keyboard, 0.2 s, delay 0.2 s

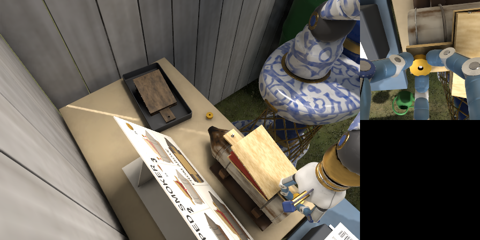R 276 565 150, 1 100 -1, -1 1 100, 19, tips 0 -17 145, 17 7 145, -14 11 145. Base. Camera 719, -1 83 55, 100 1 0

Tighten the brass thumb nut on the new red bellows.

> z5 thumb 0 -2 0 index 2 2 0 middle -2 1 0
